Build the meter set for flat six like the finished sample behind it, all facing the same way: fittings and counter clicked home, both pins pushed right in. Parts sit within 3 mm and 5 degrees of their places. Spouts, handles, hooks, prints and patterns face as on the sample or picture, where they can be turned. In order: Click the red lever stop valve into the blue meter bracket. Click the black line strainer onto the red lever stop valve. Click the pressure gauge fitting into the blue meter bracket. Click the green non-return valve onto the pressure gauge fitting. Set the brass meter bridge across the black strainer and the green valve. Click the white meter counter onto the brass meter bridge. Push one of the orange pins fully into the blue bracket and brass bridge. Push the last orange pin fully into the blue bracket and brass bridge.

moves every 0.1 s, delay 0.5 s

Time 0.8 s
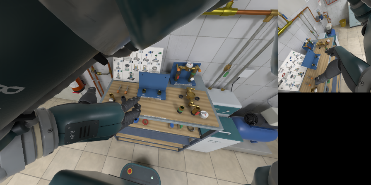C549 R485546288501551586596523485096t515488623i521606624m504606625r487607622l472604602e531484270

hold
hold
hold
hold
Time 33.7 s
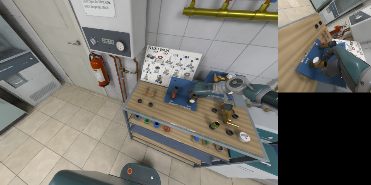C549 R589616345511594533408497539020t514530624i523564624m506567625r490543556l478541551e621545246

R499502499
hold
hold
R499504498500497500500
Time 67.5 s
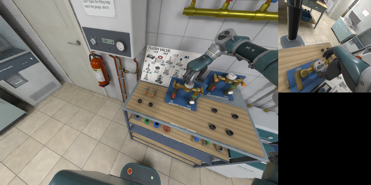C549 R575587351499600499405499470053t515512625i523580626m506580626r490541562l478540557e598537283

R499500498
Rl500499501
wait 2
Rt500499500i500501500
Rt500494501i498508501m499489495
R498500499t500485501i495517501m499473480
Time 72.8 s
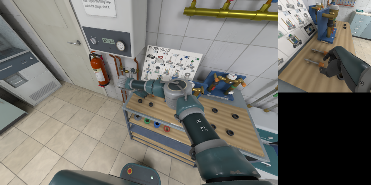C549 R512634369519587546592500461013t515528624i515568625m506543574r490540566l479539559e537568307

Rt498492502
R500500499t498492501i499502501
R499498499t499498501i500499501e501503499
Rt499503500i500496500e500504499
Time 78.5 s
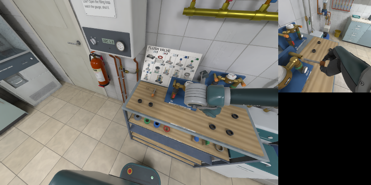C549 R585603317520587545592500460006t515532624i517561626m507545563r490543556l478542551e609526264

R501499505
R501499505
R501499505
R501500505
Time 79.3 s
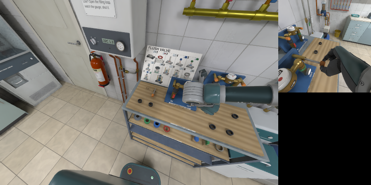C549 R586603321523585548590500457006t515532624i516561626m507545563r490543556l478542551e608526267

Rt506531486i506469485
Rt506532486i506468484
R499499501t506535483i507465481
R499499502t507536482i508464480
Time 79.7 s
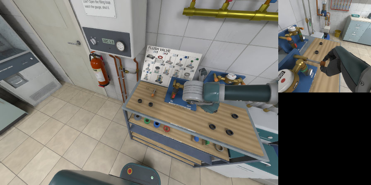C549 R587603324523585548590500457006t514532624i515561625m507545563r490543556l478542551e608526267

R501499505
R502500508
R504500512
R505500514
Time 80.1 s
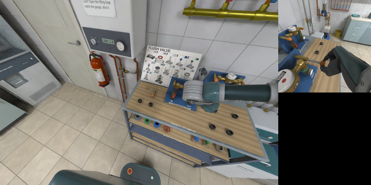C549 R587603324523585548591500457005t514533624i515561625m507545562r490543556l478542551e608526267

R505499515
R505499514
R504499511
R502500506
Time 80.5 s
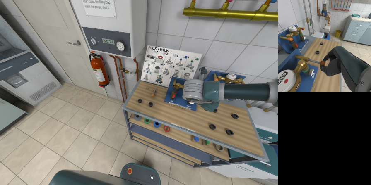C549 R588603326523585548591500458005t515533624i515561625m507545562r490543556l478542551e608527268

hold
hold
hold
R500499501
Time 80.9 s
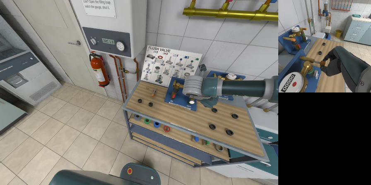C549 R590603330523585548590500457005t515533624i515561625m507545562r490543556l478542551e607527269

R501499503
R501500505
R501500506
R502500506
R502499506
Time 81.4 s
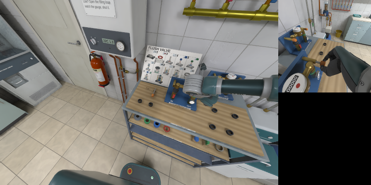C549 R591603333523585548591500458005t515533624i515561625m507545562r490543556l478542551e607527269

R502499506
R502499506
R502500506e502507501
R502500506e503508500
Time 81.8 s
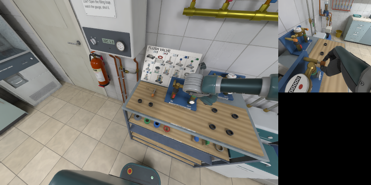C549 R592603334523585548591500457005t515533624i515561625m507545562r490543556l478542551e606527270

R502500505e503508500
R502500506
R499500499
hold
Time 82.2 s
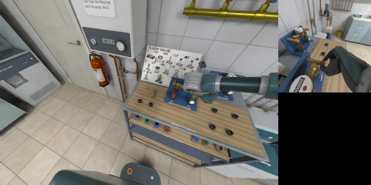C549 R593603337522585548591500458005t515533624i515561625m507545562r490543556l478542551e606527271

hold
hold
hold
hold
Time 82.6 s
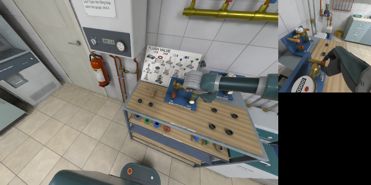C549 R593603339523585548590500457005t513534624i515561625m507545562r490543556l478542551e607530271

R499500499
R499500498
hold
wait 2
R498500498t506528488i506471486m500500499r500501498l500500499
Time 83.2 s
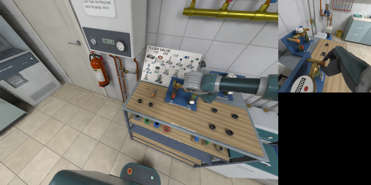C549 R593603338523585548591500458005t514533624i515561625m507545562r490543556l478542551e607530270

R498500497t505521492i504478491m500501498l500501498
R498499497t505518494i504480493m500500499l500500499
Rt505522492i504477491
Rt505526489i505473488m500499501r499500501
Rt503519493i502480492
Rt504521493i504479492l500500501
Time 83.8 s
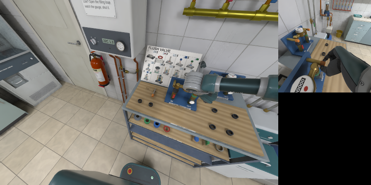C549 R593603337523585548591500458005t515533624i515561625m507545562r490543556l478542551e607530270

Rt504525490i505475489
Rt505528488i506472487
R499499499t503521492i503479491r500500499
Ri504479492
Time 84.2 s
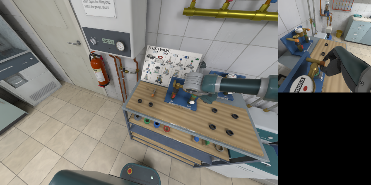C549 R592603336523585548591500458006t516532624i515561625m507545561r490543555l478542550e607530270

Rt504525490i505475489
Rt505529488i506472487
Rt504521492i504479491
Rt502511497i502489497
Rt500499500i500500501
Ri499501500
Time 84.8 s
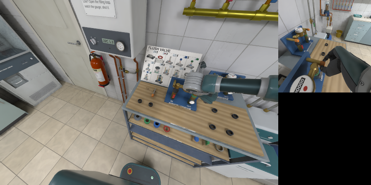C549 R592603336523585548591500458006t516532624i516561625m507545562r489543555l478542551e607530270

Rt500499500i499501500
Rt500498500i499501499
Rt500498500i499502499
Rt500496499i500504499
Rt500498500i500503500
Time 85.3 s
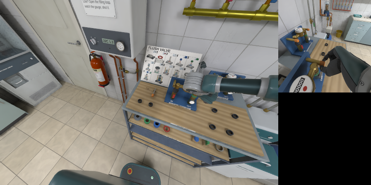C549 R593603336523585548591500458007t516531624i516562626m507545562r489543555l478542551e607530270

Rm500499505r500497503l501498503
Rm499498508r500498506l501497505
R495496494m499499509r500499505l501497505e500496498
R489491485r500499507l501499505e500493496
R475492486t500499500i500501500m500500505e494494505
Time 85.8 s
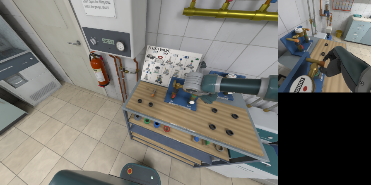C549 R592603336523585548590500457012t516528624i515565625m507545562r489543555l478542551e607530270

R459501498m500500502r500499504l500501503e482499524
R448511512499499500500m500500502r500500502l500500502e469504540
R445516520e462509545
R446518523499499501500t500499500e460512542
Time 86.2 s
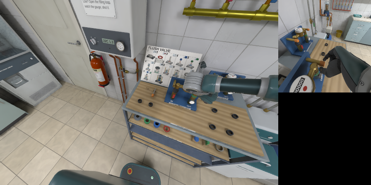C549 R592603336523585548590500457013t516527624i515567626m506543569r490541560l478539555e607529269

R448518523
R449519523i500501500m500500501
R449519524499499500500
R449520525t500499500
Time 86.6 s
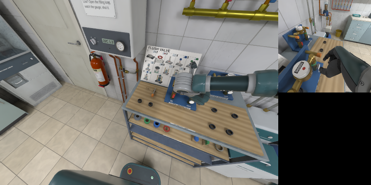C549 R578603335523585548591500458014t515526624i515568626m506543573r490540565l478539559e600528278

R450520526
R452521525500499501500t500499500
R454522524500498501500
R462521519
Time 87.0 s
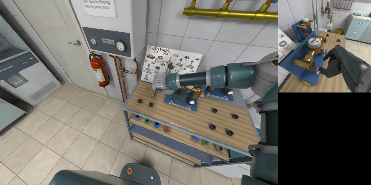C549 R557611344522585547591500458015t515525624i515568626m506543574r490540566l478539559e583534294

R474518514500499500500
R486512508e485517503
R495505503
R499501500
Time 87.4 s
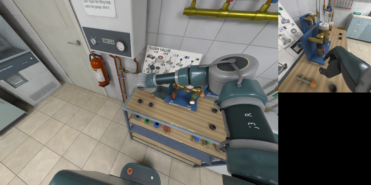C549 R540618354522586546591499459016t515525624i516569626m506543574r490540566l478539559e564543304

hold
hold
hold
R500509500t500501500i500498500
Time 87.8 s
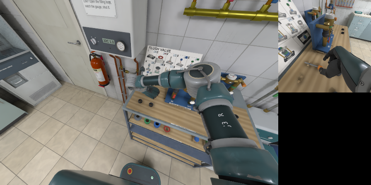C549 R526627362521587546592499460017t515524624i516569626m506543574r490540566l478539559e552552308

R501518501500499500500t500504500i500495499m500500499l501500500e503523499
R501523502t500501500i500499500m500501500e501527499
R502521503e501525498
R501516503e499519498
R500513502e499517498
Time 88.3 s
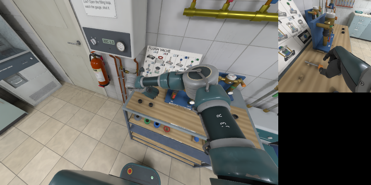C549 R526628362520586546592500460017t515524624i516569626m506543574r490540566l478539559e552553308

R500507501
Ri499500500
hold
hold
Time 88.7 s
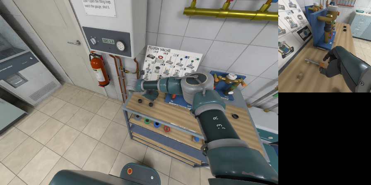C549 R527635363520587546592500461014t515526624i516567626m506544574r490540566l479539559e552560307

R500500499t499500501
R500498499t499501501i499496500
Rt499504500i500494500
Rt500506500i501494500
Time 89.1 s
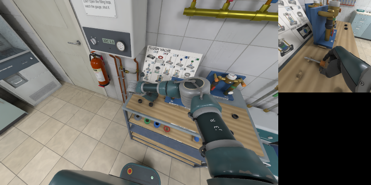C549 R527638364520586546592500461015t516526624i515568626m506544574r490540566l479539559e552565307

Rt500506500i501493500
Rt500505500i501494500
Rt500504499i500495499
Rt501510496i502490496m500500498r500500498l500500498
Rt501516495i502485494m500500497r500500497
Rt501517494i502485494l501500497
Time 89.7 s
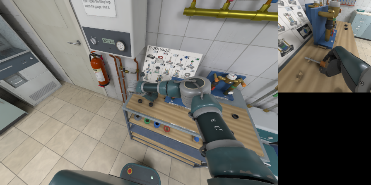C549 R527638364520587546592500461010t515529625i515563626m506544574r490540566l479539559e552564307

Rt501517495i502484495m500500497r500500497
Rm500500497r500500497l501501497
Rm500500497
Ri503484494m500500497r500500497l500500498
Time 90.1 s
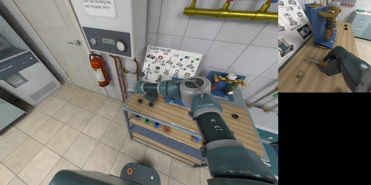C549 R527638364520587546592500461007t515530625i516561626m506544574r490540565l479539559e552564307

Rm500500497r500501497l500500498
R499497499
R499487499m500500497r500501498l500501498
R500475497
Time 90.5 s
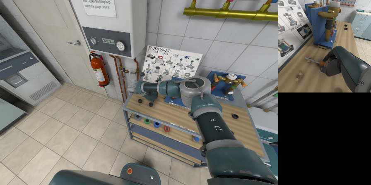C549 R527638364520587546592500461006t515531624i515560626m506544570r490540562l479539556e552564307

R506465487
R513461475t502517495m500501497r500501499l500501499
R518462465
R520465460
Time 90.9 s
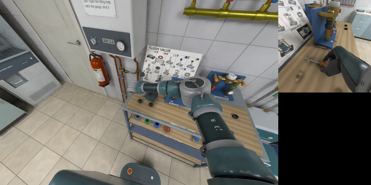C549 R527638364520587546592500461006t515531624i516560626m506544567r490540558l479540553e552564307

R522468457t503517495r500501499e526452488
R522470457e522443485
R522470459500501500500e517442482
R522474464e517454480
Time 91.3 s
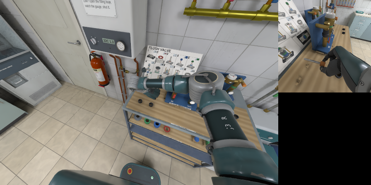C549 R530625359520586546592500461006t515531624i516560626m507545564r490541557l478541552e560556306

R520479477e515469483
R515487490
R508494498
hold
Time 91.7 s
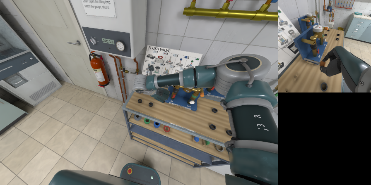C549 R538612343519586547592500462007t515531624i516560626m507546562r490542556l478541551e571538301

hold
hold
R500499500
R502500501
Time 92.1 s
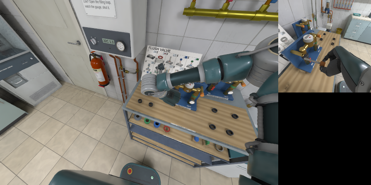C549 R546603333519586547592500461007t515531624i516560626m507546562r490542556l478541551e578525295

R503500502
R503500502
R502500502
R502499503
